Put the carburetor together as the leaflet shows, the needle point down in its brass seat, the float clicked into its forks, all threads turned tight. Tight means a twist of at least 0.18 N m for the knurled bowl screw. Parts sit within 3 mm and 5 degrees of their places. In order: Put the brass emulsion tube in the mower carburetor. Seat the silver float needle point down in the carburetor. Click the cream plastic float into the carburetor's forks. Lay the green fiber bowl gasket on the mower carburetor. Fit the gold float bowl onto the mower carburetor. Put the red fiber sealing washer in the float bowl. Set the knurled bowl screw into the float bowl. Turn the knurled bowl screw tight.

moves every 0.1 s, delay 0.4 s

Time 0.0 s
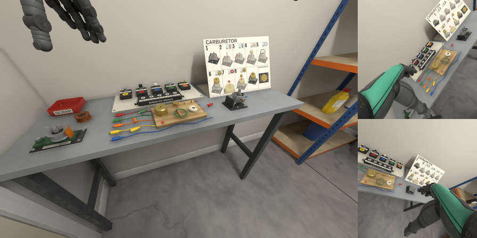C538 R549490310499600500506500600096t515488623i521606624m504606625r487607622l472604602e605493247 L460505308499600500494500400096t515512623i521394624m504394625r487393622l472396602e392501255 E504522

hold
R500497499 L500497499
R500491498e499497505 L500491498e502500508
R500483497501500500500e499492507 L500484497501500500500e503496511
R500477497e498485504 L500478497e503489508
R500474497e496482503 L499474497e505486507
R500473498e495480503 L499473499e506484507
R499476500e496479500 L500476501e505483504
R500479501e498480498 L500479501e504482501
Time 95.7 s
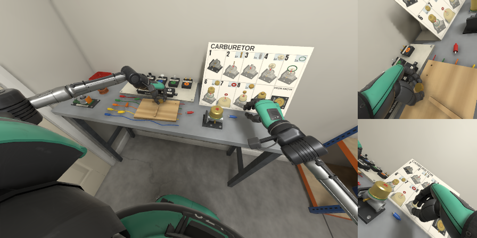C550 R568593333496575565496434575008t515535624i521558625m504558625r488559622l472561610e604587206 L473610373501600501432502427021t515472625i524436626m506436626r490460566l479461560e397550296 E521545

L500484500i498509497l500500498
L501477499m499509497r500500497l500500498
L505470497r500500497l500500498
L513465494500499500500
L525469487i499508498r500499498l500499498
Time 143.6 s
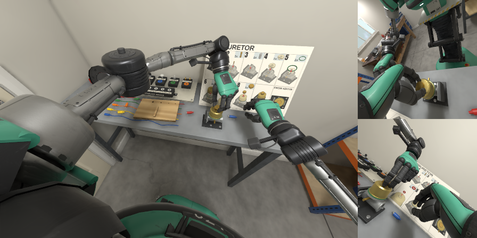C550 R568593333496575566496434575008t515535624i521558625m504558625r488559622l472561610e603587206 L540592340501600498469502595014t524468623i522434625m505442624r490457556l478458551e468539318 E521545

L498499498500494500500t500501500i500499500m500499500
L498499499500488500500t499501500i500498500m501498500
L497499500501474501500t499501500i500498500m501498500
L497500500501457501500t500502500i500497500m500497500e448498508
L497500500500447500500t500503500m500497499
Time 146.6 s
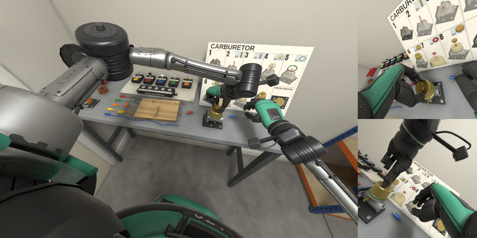C550 R568593333496575566496434575008t515535624i521558625m504558625r488559622l472561610e604587206 L539592339500600502521502402028t515475625i524432625m506432625r490460566l479461560e461528320 E521545

Lt503472489i498516495m499512494r500500497l500500497
Ll501500497
L500499500500502500500t503473489i497515495m500512495r500500497l501500497
L500499500500509500500i497516495r500500497
L500500500500517500500l500500498e486493501
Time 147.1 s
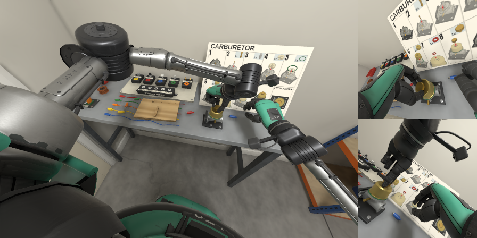C550 R568593333496575566496434575008t515535624i521558625m504558625r488559622l472561610e604587206 L539592339499600502521502402018t515469624i524435625m506437625r490460565l479461559e461528320 E521545

L500500501500528500500t502473489r500500497l500500498
L500499501500537500500t501470488i497518494m499512495l500500498
L500499502500541500500t498469486i497519493r500499497l500499498
L501499502500542500500l500499498e464498498
L502499501500542499500t495471488i499519493m500505497
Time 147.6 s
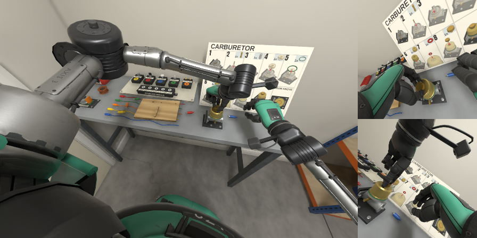C550 R568593334496575566496434575008t515535624i521558625m504558625r488559622l472561610e604587206 L539592339499600502503502400017t518469624i524435626m506439624r490460561l479461555e458527321 E521545

L503499500500538499500t491473489i500517494m500502498r499499499l500499499
L503498500500523499500t489475490i499519494m501501499l500499499
Lt489477491i498518494r500499499
Lt487478491m501501499r500499499l500499499
Lt486478491m501500500
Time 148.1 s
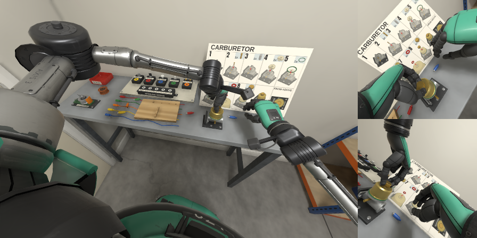C550 R568593334496575566496434575008t515535624i521558625m504558625r488559622l472561610e604587206 L539593340500600501436501424013t524467624i523434626m505444623r490459557l479460552e440527320 E521545

Lt491485495i498512497
L503498499500500500500t497495499i499504499m501500500
L503498499500497500500t501500500i500499500m500499500r500501500l500501501
L503498498500491499500t501501500i500499500m500498500
L503498497500482500500t500501500i500498500m500497500e513497502
L503499497500464500500t500501500i500498500m500497500
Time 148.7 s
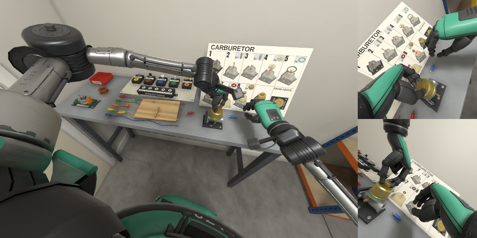C550 R568593334496575566496434575008t515535624i521558625m504558625r488559622l472561610e604587206 L539593340501600501427502432014t523468624i524434626m505444623r490458556l478458551e436527320 E521545

L504500497500448500500t498505499i500495499m500491500r500500502l501500501e545497503
L504499498500441500500t494505499i500498499m501489501r500499504l500500503e553501501
L502499498500445500500t493504500i500500499m501489502r500501505l501501503e551505498
L500501498501466501500i500502500m501495501r500501503l501503504
L499499499501487501500t497500501m500499501r500500502l501502503
